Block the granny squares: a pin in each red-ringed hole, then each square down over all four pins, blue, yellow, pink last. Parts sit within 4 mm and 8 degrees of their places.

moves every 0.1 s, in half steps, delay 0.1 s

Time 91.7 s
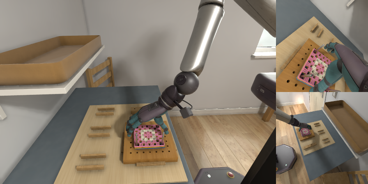C530 R509592343497600503400497494096t515476616i521618616m504619618r487619614l472613596e571470383

R513388518487506501500
R521416536477512502500
R529446548469518503500
R534472559462520504500
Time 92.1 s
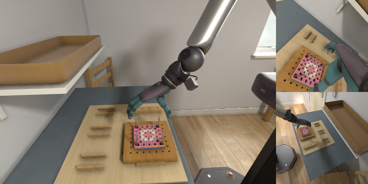C530 R512579347495600492400495500096t515476616i521618616m504619618r487619614l472613596e586458385

R537484562459522506500
R537486562457522507500
R537488562457522507500
R536486563459522506500
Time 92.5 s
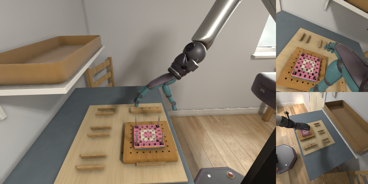C530 R518576357489594469401494514096t515476616i521618616m504619618r487619614l472613596e602467406

R537488560459522506500
R538490559459522506500
R538490559459522506500
R537490556461520507500
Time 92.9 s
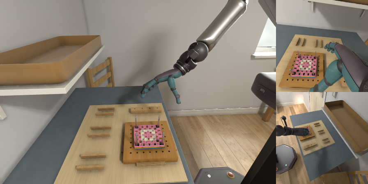C530 R524574367481584449404496529096t515476616i521618616m504619618r487619614l472613596e622479419

R532492551465518505500
R527494540471514504500
R520496528478510504500
R511496515487506501500
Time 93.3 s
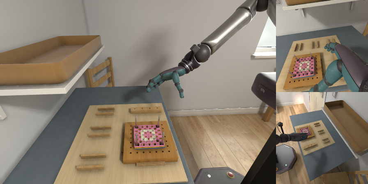C530 R529572375473572436408499538096t515476616i521618616m504619618r487619614l472613596e637488424

R505498506494504501500
hold
hold
hold
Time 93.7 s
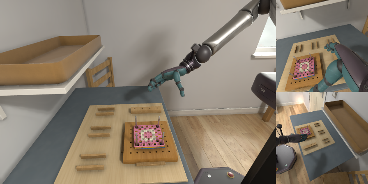C530 R529572375472571435408500540096t515476616i521618616m504619618r487619614l472613596e639489424

hold
hold
R501500497
R500502496
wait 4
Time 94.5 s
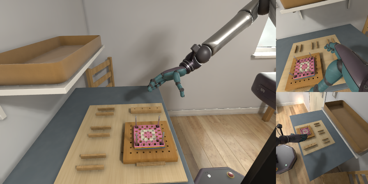C530 R529572375472571435408500540096t515476616i521618616m504619618r487619614l472613596e639489424

hold
hold
hold
hold
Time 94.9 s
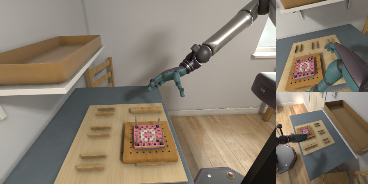C530 R529572375472571435408500540096t515476616i521618616m504619618r487619614l472613596e639489424

hold
hold
hold
hold
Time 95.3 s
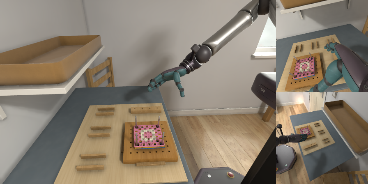C530 R529572375472571435408500540096t515476616i521618616m504619618r487619614l472613596e639489424

done
